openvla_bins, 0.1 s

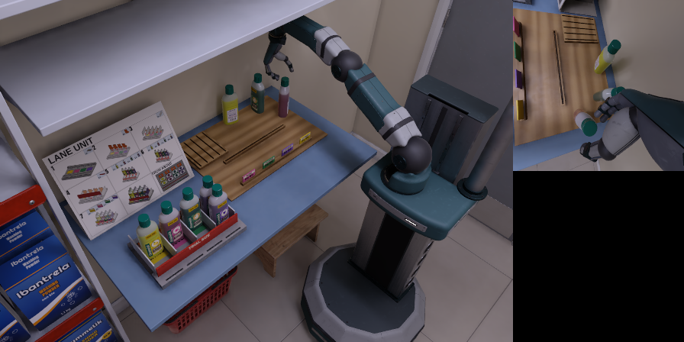R 106 -386 1680, 59 62 52, -79 32 52, 53, tips 15 13 124, 21 80 125, 4 81 126. Base. Camera 2022, 1 -69 -72

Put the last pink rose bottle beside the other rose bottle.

128 133 133 128 128 128 123 128 132 128 128 124 128 128 123 127 128 128 128
